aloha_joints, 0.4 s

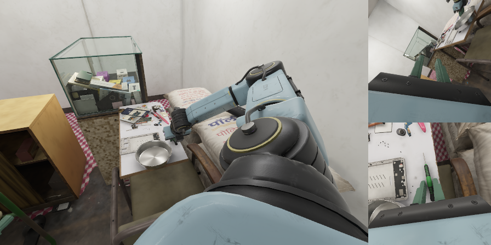R joints 51 92 -85 107 -139 48 86, 362 -590 736, 39 -37 -84, -68 -73 0, 18. L joints 22 6 -23 96 -94 53 48, 481 -53 886, 27 -96 0, -30 -8 -95, 30. Torso joints 186. Camera 59 -79 1236, 36 -74 -57, -90 -44 0
[0.381, 0.110, -0.398, 1.669, -1.640, 0.927, 0.831, 0.27, 0.896, 1.607, -1.487, 1.871, -2.434, 0.837, 1.498, 0.16, 0.186]

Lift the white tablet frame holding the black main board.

[0.380, 0.111, -0.398, 1.671, -1.640, 0.927, 0.831, 0.27, 0.905, 1.631, -1.472, 1.905, -2.417, 0.858, 1.485, 0.19, 0.186]
